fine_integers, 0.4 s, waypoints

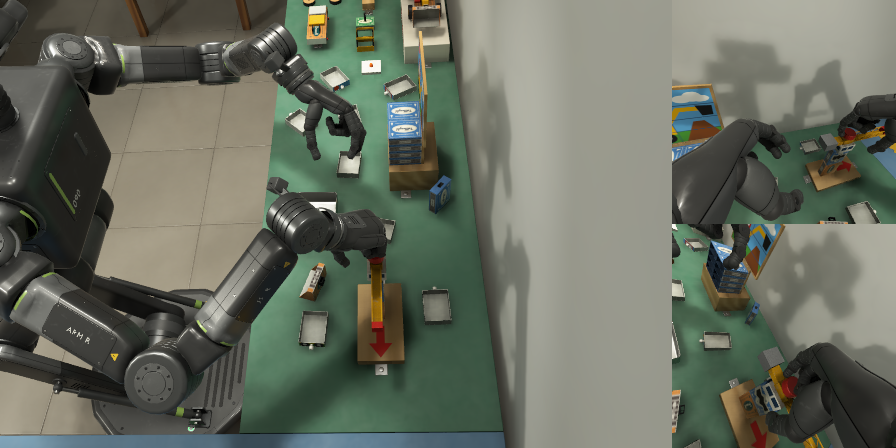R 588 -122 221, 0 0 -100, 82 57 0, 31, tips 15 17 124, 14 84 125, 7 43 74, -10 40 66, -21 39 59. L 543 70 272, 0 -66 -76, -100 0 0, 50, tips 15 -14 124, 24 -79 125, 6 -79 125, -10 -40 66, -21 -39 60. Base. Camera 649 -724 1143, -9 58 -81, 100 2 -9
58816,-12191,22103,-14554,-27822,-67,3114,1508,1732,12406,1404,8364,12544,651,4327,7397,-963,4037,6643,-2139,3908,5939,54305,7032,27185,18078,-18027,6707,4966,1515,-1448,12403,2362,-7900,12508,612,-7929,12511,-975,-4021,6637,-2092,-3898,5977,0,0,0

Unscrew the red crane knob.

58997,-15333,22130,-14507,-27838,-37,2799,1509,1718,12405,1510,7671,12546,649,4326,7405,-966,4040,6657,-2123,3908,5942,54087,6951,27306,18066,-18036,6739,4973,1530,-1435,12402,2359,-7891,12490,604,-7957,12488,-988,-4102,6592,-2066,-3899,5980,-69,50,-11
